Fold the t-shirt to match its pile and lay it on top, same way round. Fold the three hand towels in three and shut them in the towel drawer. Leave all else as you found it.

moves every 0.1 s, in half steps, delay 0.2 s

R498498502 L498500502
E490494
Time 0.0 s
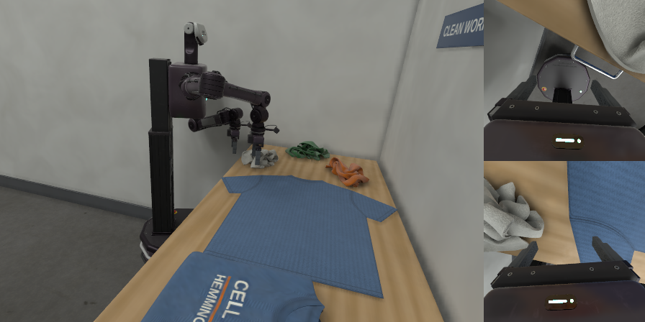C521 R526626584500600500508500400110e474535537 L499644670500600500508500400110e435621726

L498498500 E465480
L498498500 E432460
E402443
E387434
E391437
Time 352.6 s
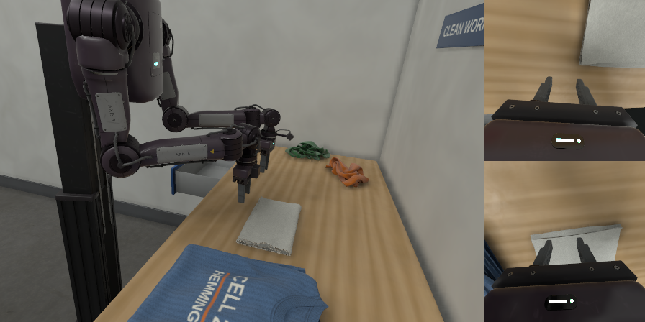C521 R511616466503599510532490594048e428568425 L532616527497600491468490406048e443566523

B517469505
B514473504
B512478504
B509483503
B506489502
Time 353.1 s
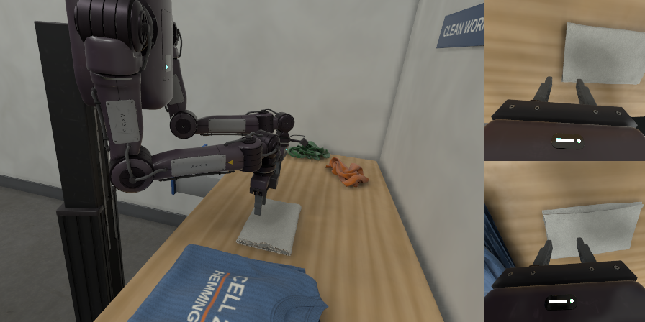C521 R522616450503599510530490595048e441568407 L542616511497600491471490405048e453566505

B503494501
hold
hold
R498510500 L498510500
R500524496 L500524496
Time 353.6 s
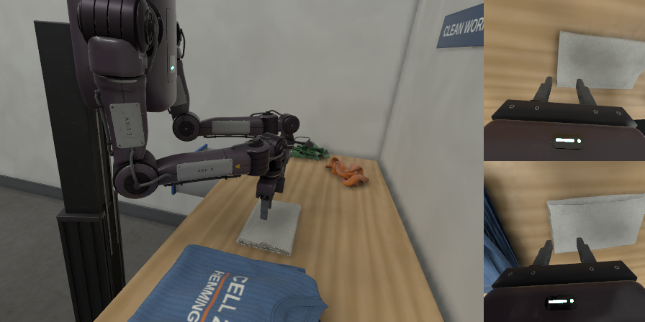C521 R526616445503599510529490595048e444568401 L545616507497600491471490405048e456566500

R505536492 L503534492
R505542492 L505540490
R503544492 L503544490
R501544492 L503544492
R500544494 L500544494
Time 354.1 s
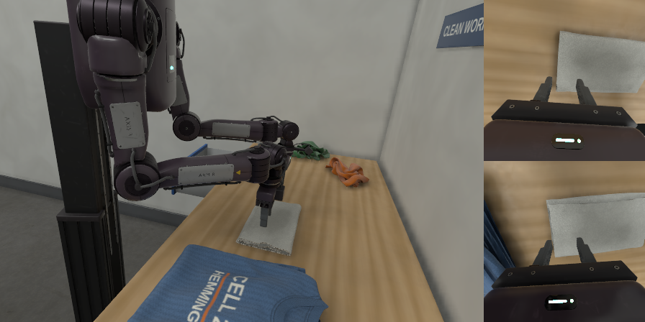C521 R526623445503599510529490595048e446569398 L545623506497600491471490405048e457566500

R500544494500502498500 L500542494498502500500
R500542494 L503540492
R500538494 L503536492
R500528496 L500528494
R500520496 L500520496500500498500
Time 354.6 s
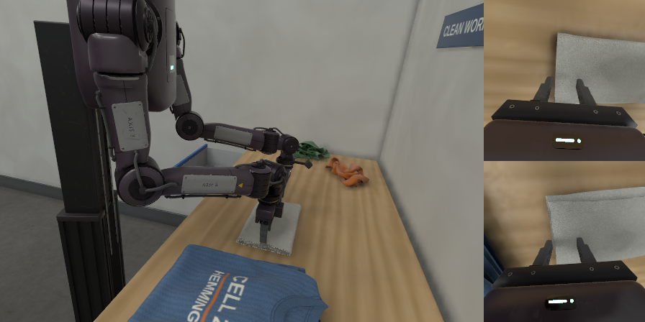C521 R527636443503599510530490595048e449569393 L546636504496599490470489405048e460565499

R498510498 L498510498
hold
hold
hold
L498500500
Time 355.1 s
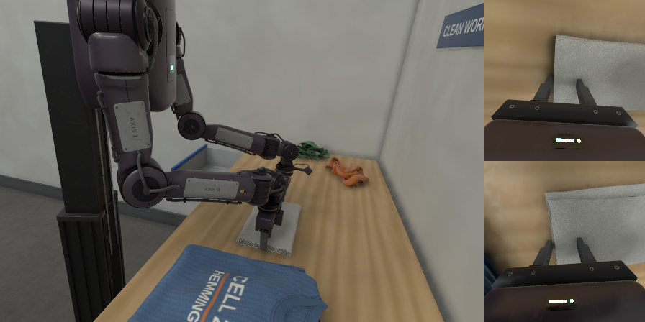C521 R527641442504599510530490595048e451569392 L547641504497599490470489405048e461565499

R498502500 L498502500
R498504500 L498502498
L498502498
R498502500 L498502498
R498504500 L498502500
L498502500
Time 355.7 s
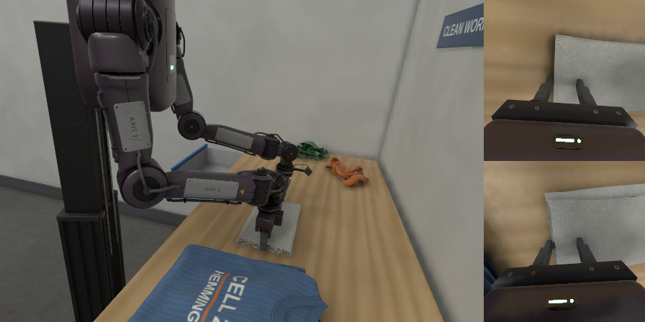C521 R527641443504599510530489595048e451569391 L547642503497599490470489405048e461565499

R498504500 L498504500
hold
hold
R498504500500500500497 L498502498502500500497
L498502498502500500496
hold
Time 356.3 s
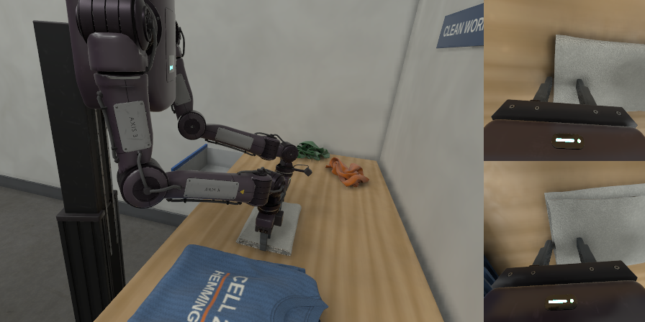C521 R528642443504599510530490595048e451569391 L547642504497599490470489405048e461564499

R498506498500500502497
L498502500500500500497
R498504498500500500497
L498504502500500500497
R496504498500500500497
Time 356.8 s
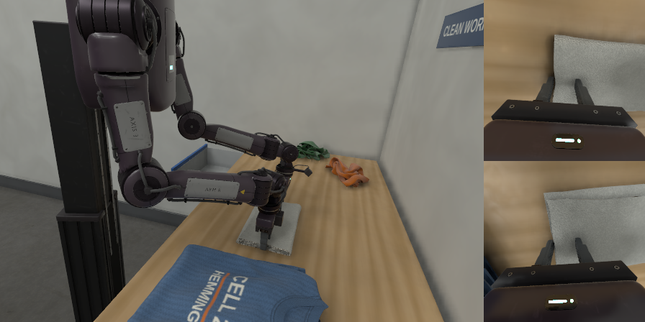C521 R528642443503599510530490595043e452569392 L547642503497599490470489405042e461564499

R496506498 L498504502502500498497
R496506498498500502497
L500504504502500500497
R496506498500500500497
L500504506502498500497
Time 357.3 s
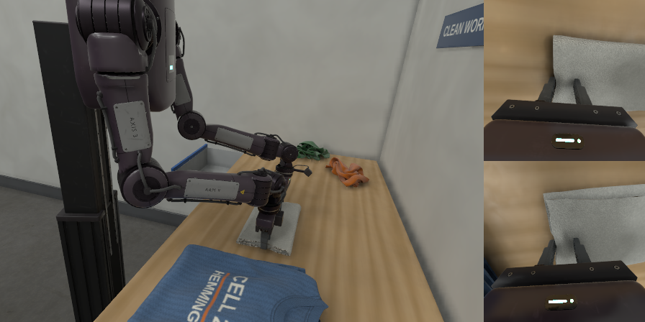C521 R528642443503599510529489595035e452569392 L546642503497599489470489405037e461564499

R496506496498500502497 L500504506502498498500
L500504506502500498497
R496508496498500502497
L499506508504498498497
R496506496498502500497
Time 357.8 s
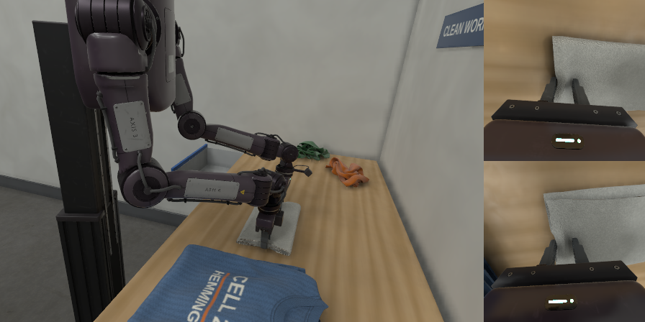C521 R528642443503599511529489595031e452569392 L546642502497599489470488405031e461564498

hold
R496506496498500502497 L499504508502500500500
hold
R496508496498500502497
hold
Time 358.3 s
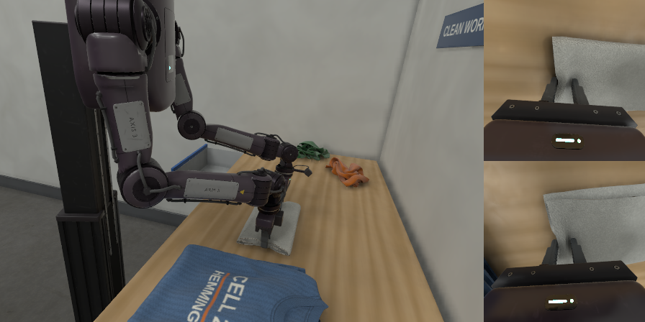C521 R528642443504599511530489595025e452569392 L546642502497599489470488405029e461564498

R496506496 L499506508
hold
hold
L499504508
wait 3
L499506508
hold
R496506496
hold
L499504508
hold
hold
R496506496498500500497
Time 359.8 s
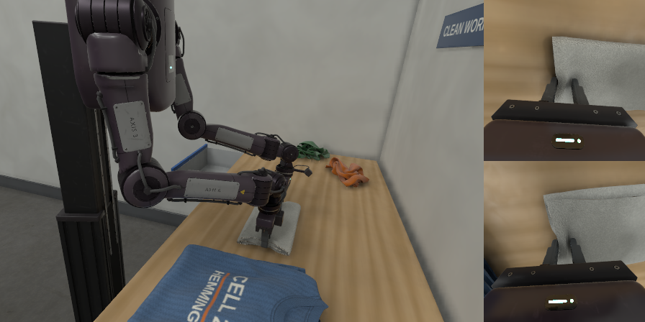C521 R528642443504599511530489595023e452569392 L546642502496599489470488405029e461564498

R496506496498500500496
R496506496498500502508
hold
R496506496498500502497 L499506508
hold
hold
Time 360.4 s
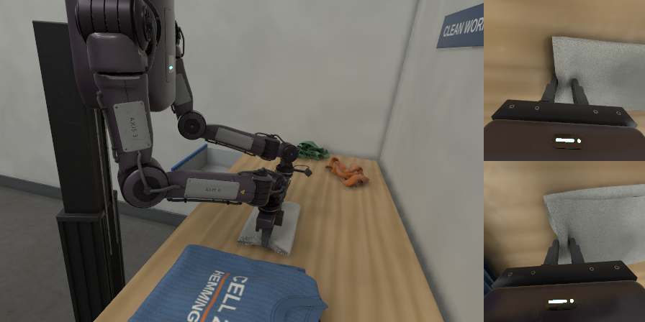C521 R528642443504599511529488595020e452569392 L546642502496599489470488405029e461564498

hold
hold
hold
R496508496498500500492 L499506508502498498492
hold
R494508494498502502494
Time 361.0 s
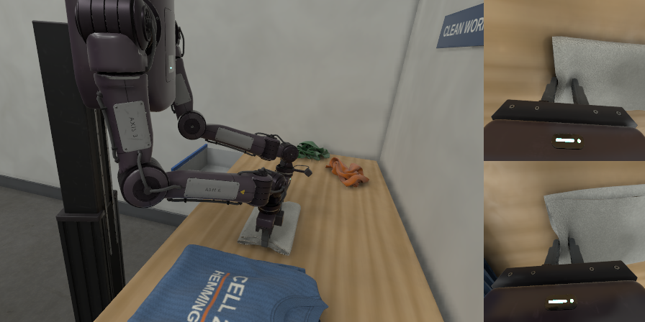C521 R528642443504599511529488595019e452569392 L546642502496599489470488405029e461564498

L499506508504500500500
L499504508504500500492
hold
R494508494496500502495 L501506512504498498492
hold
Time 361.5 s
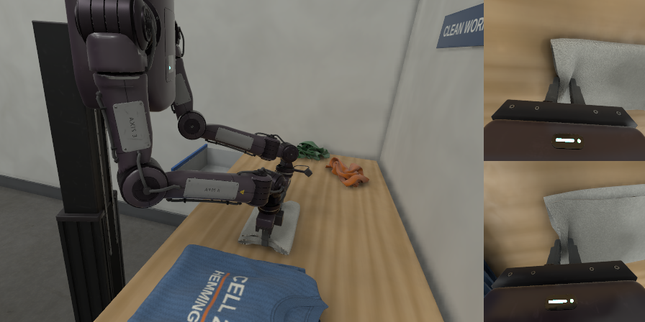C521 R528641443504599512530488595013e451569392 L546642502496599488470488405020e462564498

L501506512504500498493
hold
hold
hold
L501506514504498498494
Le504498494
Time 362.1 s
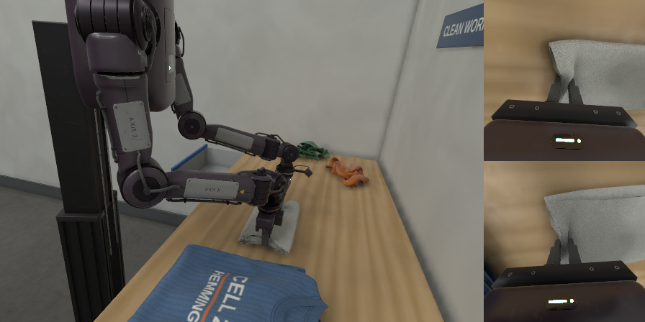C521 R528641443505599511530488595013e452569392 L546642502496599488470488406015e462564498

hold
Le507496492
R496504498494500504500 L499502510508498497500
R498498504492500505500 L498494504510498497500
R499488508490500505500 L498486498512498495500
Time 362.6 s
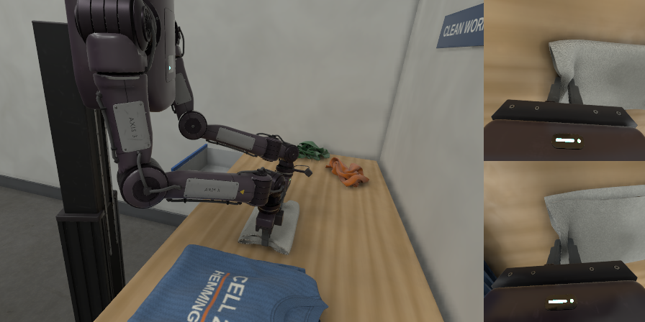C521 R528641444504599511530488595013e452569392 L546642502496599488470487405014e463564496

R501478512488500505500 L496476494512498495495
R501470512492500503500 L495470492510498497495
R501468508496500502500 L495466492506500496500
R500468504 L494466496
R500466502498500500500 L496466496502500500500
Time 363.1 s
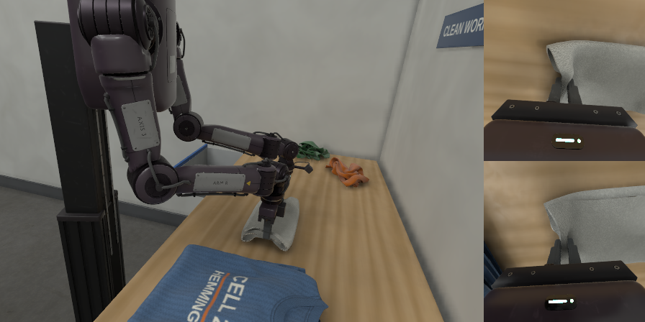C521 R529636446500600503530497595012e455568395 L546636500499600497471497404011e458565497

R500466504496500502500 L498464496
R500466504 L498464498502500500500
R500464502 L496464498502500498500
R498464502498500500500 L496462496504500498500
R498462502 L496462498
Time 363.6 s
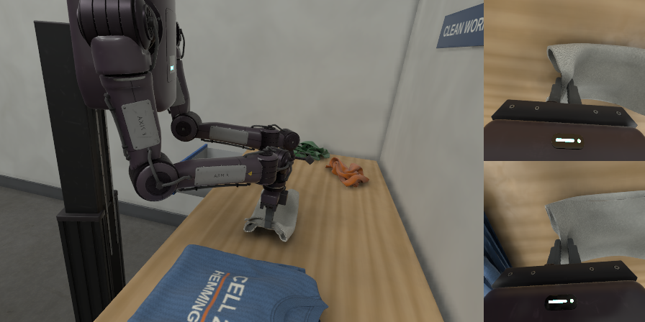C521 R529627447499600501530499595012e455568398 L545627499500600499471499404011e456566500

R500460500498500502500 L496462498502500500500
R500460500498500502500 L496462498502500500500
R500462502498500500500 L498464500
R498468500498500500500 L498468500502500500500
R498476498498500500500 L496476500e513496513
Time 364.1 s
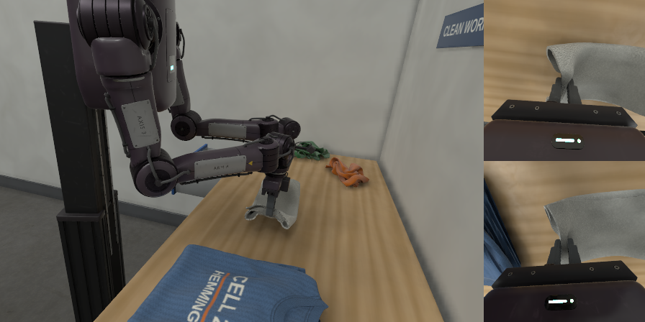C521 R529617448499600500530501595012e454568402 L545616498501600501471501404011e455566504

R498486498 L496486500e511496509
L498494498e508498503
hold
hold
L498498500
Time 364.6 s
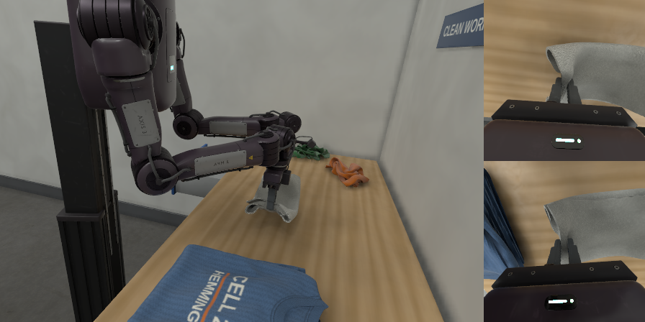C521 R529612448499600498530502595012e454567404 L545612498501600501471501404011e457566507

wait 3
Re505500492
hold
Re505500488
hold
R498498498
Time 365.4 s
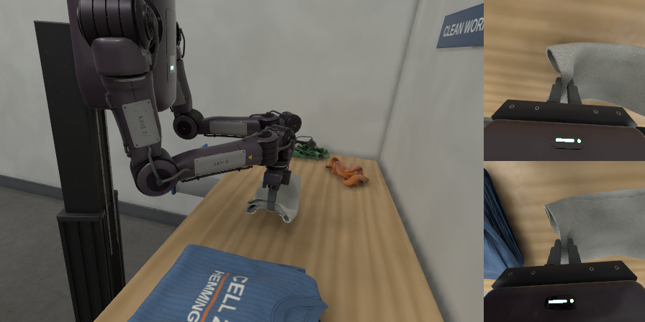C521 R529612448499600498530502595012e454567403 L545612498500600501471501404011e457566507

hold
hold
hold
B499502500
B498507500
B497513500
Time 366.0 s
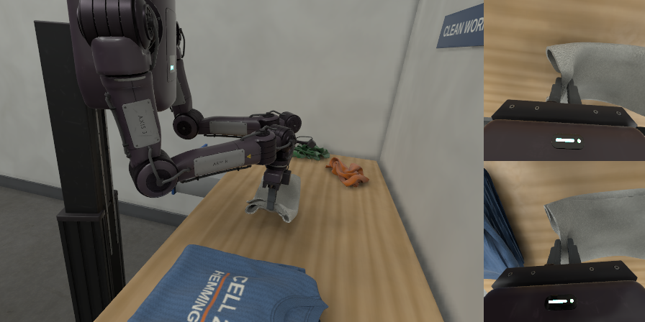C521 R529612448499600498530502595012e454568402 L545612498500600501471501404011e457566507

B495519500
L498500506500500498500 B493524500
B492528500
B491532501
B489536501
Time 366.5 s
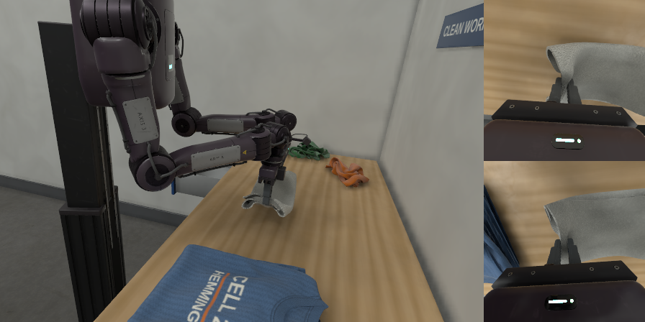C521 R526612457499600499530502595012e451568409 L541612507501600502471502404011e454566515

B488541500
B487545500
B486548500
B485551501
B485555501
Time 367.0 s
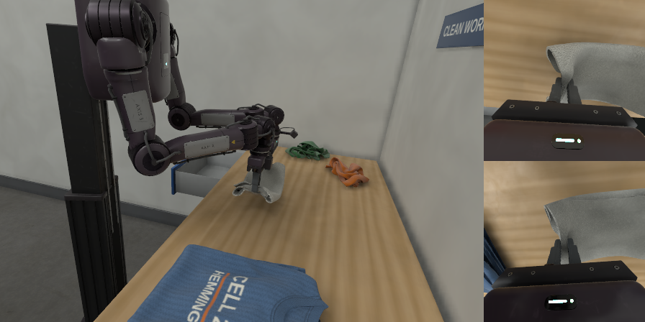C521 R518612479499600499530502595012e444568430 L533612529501600502471502404011e446566536

B484557500
L498498502 B483559500
B482561501
B482563501
B482565500
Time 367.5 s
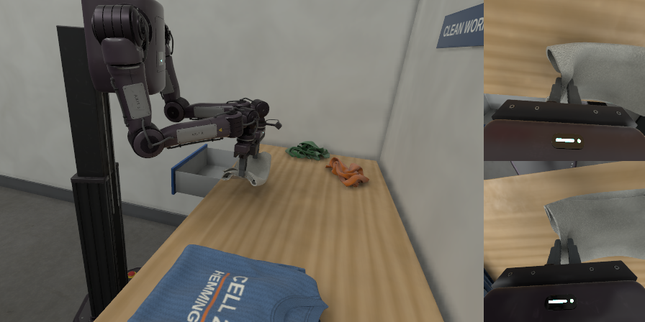C521 R507612510499600498530502595012e433568460 L522612560501600502471502404011e435566566

B481565500
B481565500
B482565501
B482565501
B481563500
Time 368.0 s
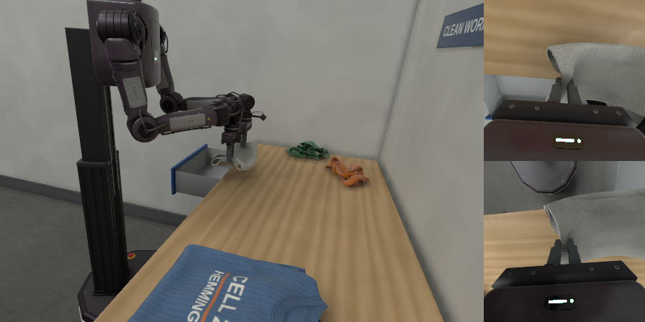C521 R494612546499600498530502596012e420568495 L509612596501600501471502404011e422566601

B482562500
B483561501
B483559501
B484556500
B485553500
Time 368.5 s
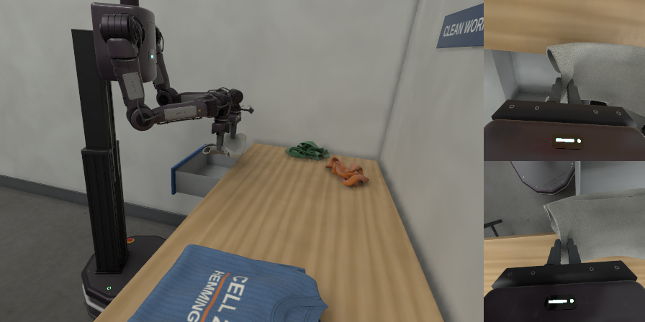C521 R481612580499600498529502596012e407568530 L496612630501600501472502404011e409566635

B485550501
B486547501
B488544500
B489539500
B490535500
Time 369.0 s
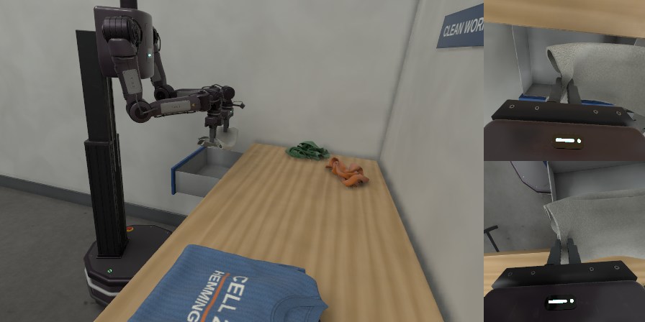C521 R471612608499600498529502596012e397568558 L485612658501600501472502404011e398566663

B491531500
B493526500
B494521500
B495516500
B497511500
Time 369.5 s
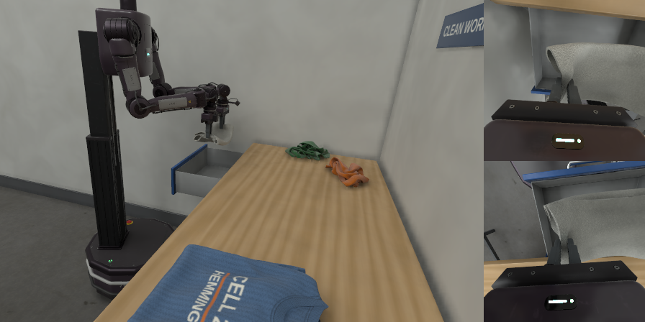C521 R464612625499600498529502596012e390568576 L479612675501600501472502404011e392566682

B498506500
hold
hold
hold
hold
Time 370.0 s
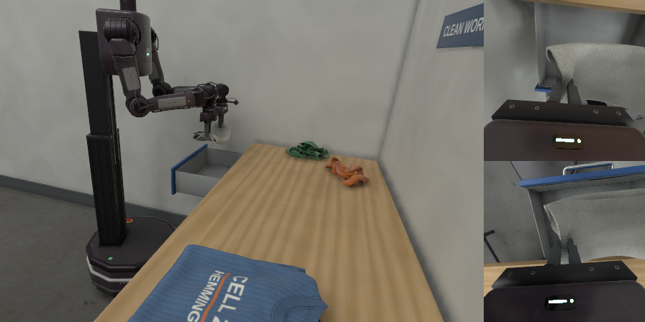C521 R463612629499600498529502596012e388568582 L478612679501600501472502404011e390566687

hold
R498500500 L498500500
R498510500e504510502 L498508498e504510498
R498522498e504524502 L498520498e504524498
R498532498e504536502 L498532498e504536498
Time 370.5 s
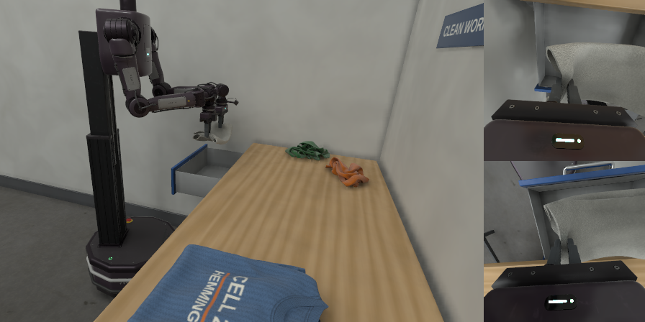C521 R463613629499600498529502596012e388568581 L478613679501600501472502404011e389566687

R498542498e504540500 L498542500e504540498
R498552500e504540498 L498552500e502540494
R498546500e504540500 L498546500e504538494
R498538498e504538502 L498538500e504538498
R498536498e502538502 L498536500e504538498
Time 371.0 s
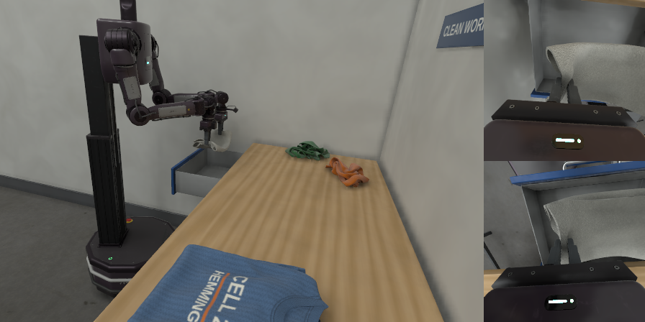C521 R463625629499600498529502596012e388577581 L478625679501600501472502404011e389575686

R498538498e504538500 L498538498e504538498
R498536500e504538502 L498536498e504538498
R498536500e504538502 L498536500e504538498
R498536498e504538502 L498536500e504538498
R498536498e502538502 L498536500e504538498
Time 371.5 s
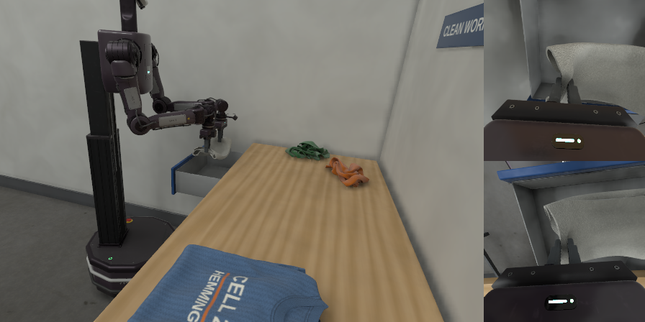C521 R463635629499600498529502596012e388588581 L478635679501600501472502404011e389586686

R498538500e502538502 L498536498e504538498
R498538500e504538502 L498536500e504538498
R498536498e504538502 L498536500e506538498
R498536498e502540502 L498536500e506538500
R498530500e502540502 L498530498e506540502
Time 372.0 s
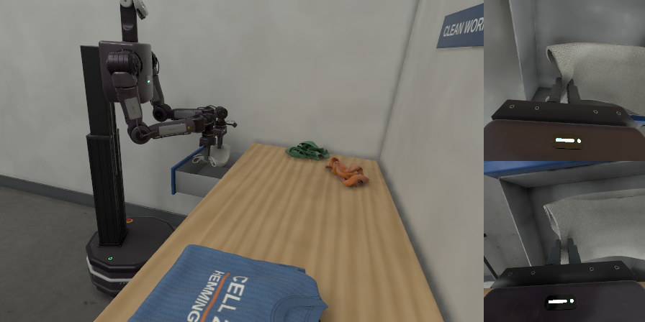C521 R463646629499600498529502596012e388599581 L478646679501600501472502404011e389597686

R498518500e504532504 L498518500e506532504
R498506500 Le506514502
hold
hold
hold
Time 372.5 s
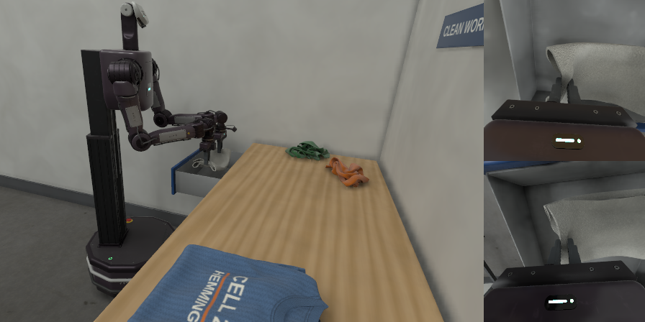C521 R463652629499600498529502596012e388607582 L478652679501600501472502404011e390606687

hold
hold
R502508496 L502508496
R506518494 L507518492500500500500
R508526495502500498500 L511528491
R508532495 L511532491500500500500
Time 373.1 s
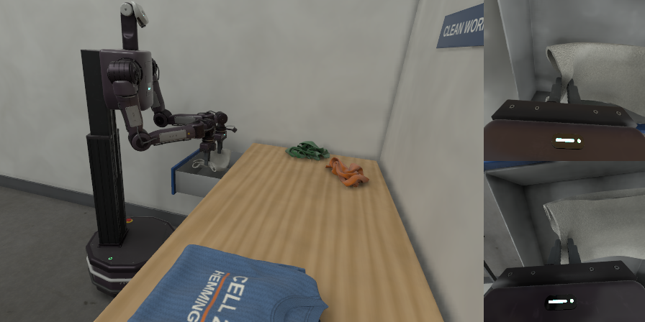C521 R463654628499600498529502596012e388607581 L478653679501600501472502404011e390606687

R507534492 L509534493
R506534494 L506534494498502500500
R504536496502498498500 L502534498
R500536496 L500534498500500500500
R498536496 L500536500
